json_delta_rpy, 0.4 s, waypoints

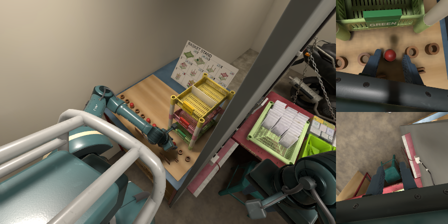R 359 -162 471, 0 0 -100, 0 100 0, 32. L 421 194 56, 49 -12 -86, -20 -98 2, 44. Base. Camera 140 -69 897, 37 44 -82, 81 -59 5

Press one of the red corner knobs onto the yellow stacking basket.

{"right": {"position": {"x": -0.2, "y": 0.0, "z": -0.1}}, "left": {"position": {"x": 0.1, "y": 0.3, "z": -11.5}}, "base": {"forward": 0.1, "left": 0.0, "turn_left": 0.0}}
